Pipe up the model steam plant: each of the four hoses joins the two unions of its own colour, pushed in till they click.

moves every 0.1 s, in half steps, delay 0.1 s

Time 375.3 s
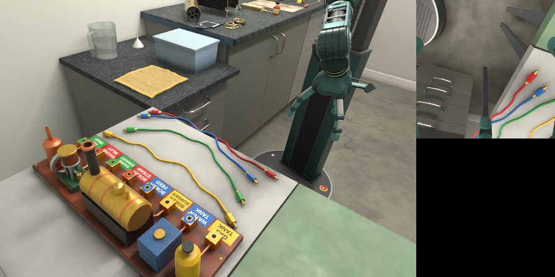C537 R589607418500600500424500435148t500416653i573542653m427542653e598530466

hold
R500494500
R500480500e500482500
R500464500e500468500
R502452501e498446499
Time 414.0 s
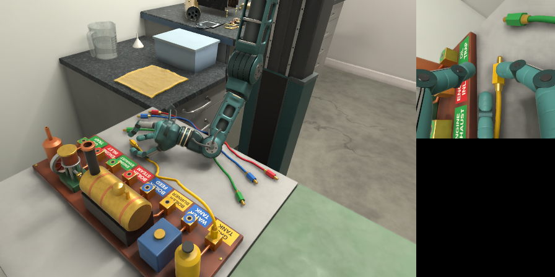C537 R451638424410538523539592500033t500477653i520512652m475514654e533582447

R499500501497506497500
R496498501494514492500
R493496502490520487500
R492496500488526486500
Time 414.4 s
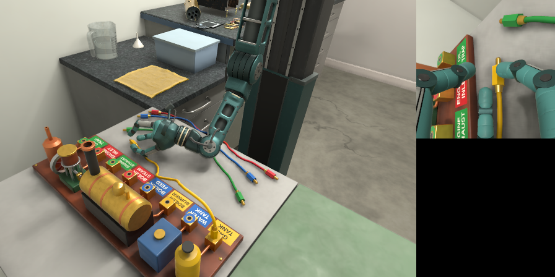C537 R450638425415543529543590492030t500477653i520512652m480512652e533582446

R493498502487528485500
R493500502487528485500
R493502502486528483500
R494504500486530483500
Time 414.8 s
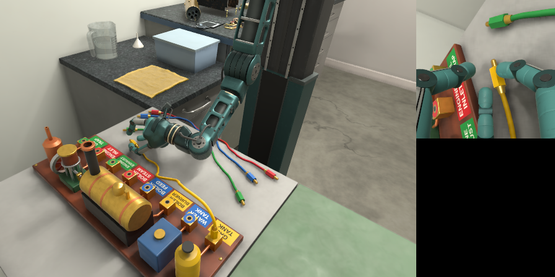C537 R449638425428556540550583474030t500477653i520512652m480512652e529581441

R494506500487530485500
R494508500487528485500
R497508500488524486500
R497508500490520487500
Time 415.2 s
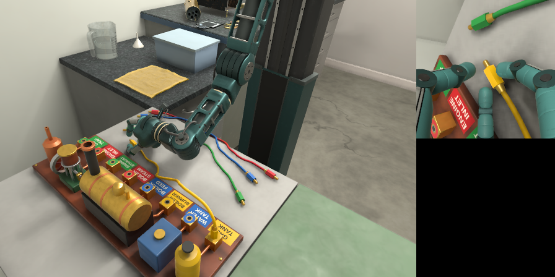C537 R449640426443567547551574456030t500477653i520512652m480512652e523577435

R497506500493516490500
R500504500496510493500
R500502500497506497500
hold
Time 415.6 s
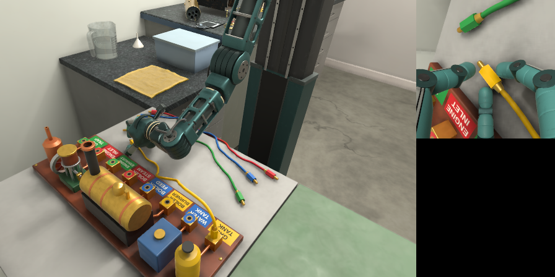C537 R448641426451572549551569449029t500477653i520511652m480511652e520575432

Ri500500501
hold
Rt500502500
Rt500507500i495497500m505497500
R500504500t500512500i491495500m510494500
Rt500505500i491495500
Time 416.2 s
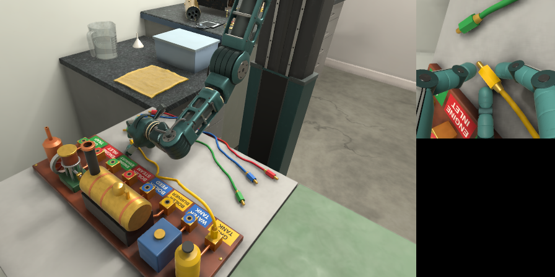C537 R449641426451572549551569449022t500482653i517510653m483510652e520575432

Rt500505500i500500499m499500500
R499504501t500504497i492496495m507496495
Rt500512493i482490489m517490489
Rt500519487i472484480m528484480
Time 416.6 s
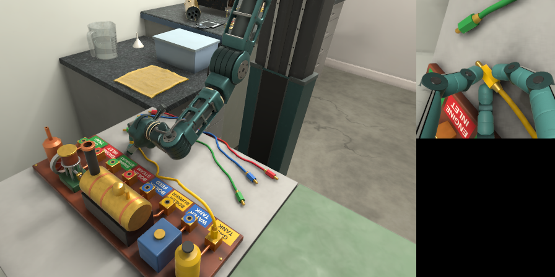C537 R449641426451572549550569449013t500490651i515508652m485509652e520575431

Rt500523483i464479468m536479469
Rt500518487i464479468
Rt500512493i466480470m533481472
Rt500509495i465481469m534481470
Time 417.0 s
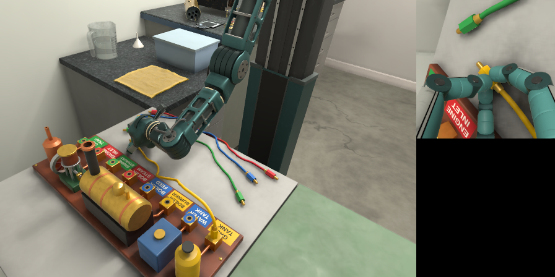C537 R449641426451572549550570449002t500501644i512507651m488507651e520575431

R500504500i465481468m534481470
R500500500i464481468m534482469
R500496500t500508495i464481468m535482469
R500486500t500508496i464481468m535482469
R500478500i464481467m535482469
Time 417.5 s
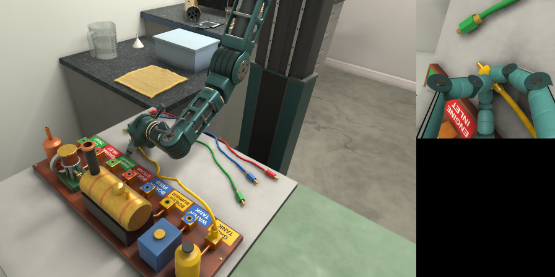C537 R449640426451572549551569449002t500501644i512507651m488507651e521576433

R500476500t500507496i464482467m535483469
R500476500t500512490i467481470m532481471
R501484501
R500492500t500512491
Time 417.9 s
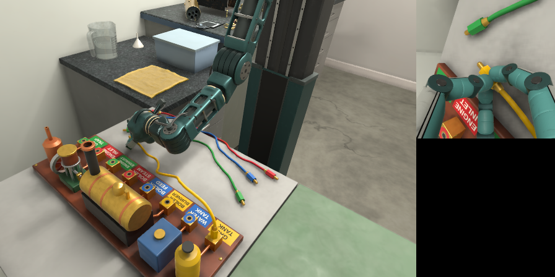C537 R449635426451572549551569449003t500501644i512507651m488507651e523578435

hold
hold
hold
hold
R500496500493502496500
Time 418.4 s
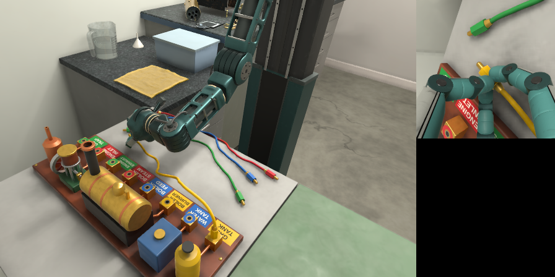C537 R449635426451572549551569449003t500502643i512507651m488507651e523578435

R499490499486504492500
R501482493477506486500
R507474481471508484500
R512472467469508481500
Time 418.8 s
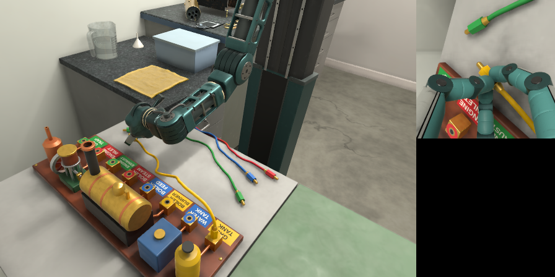C537 R449632424458581541553558439003t500502643i512507651m488507651e524579439

R519474454469506481500
R526478444469506481500
R530482437470508479500
R533486434470508479500
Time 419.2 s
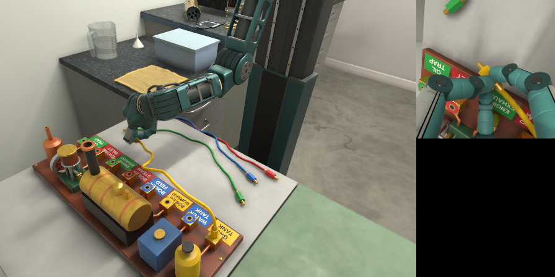C537 R454628414472593522556535425003t500502643i512507651m488507651e523578437

R534486433469506481500
R534488433469506481500
R534488430469506481500
R537490430469506481500
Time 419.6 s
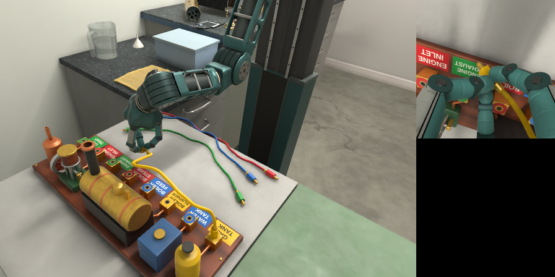C537 R462625399486599501556509417003t500502643i512507651m488507651e521576434

R537490430467506479500
R537492433467506479500
R537492433469506481500
R537492436469506481500
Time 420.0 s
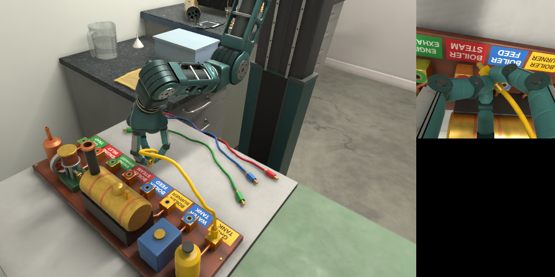C537 R470623383500598479551481416003t500502643i512507651m488507651e519575432

R534494439467506479500
R531496444467506479500
R529496447469506481500
R526502456470506479500
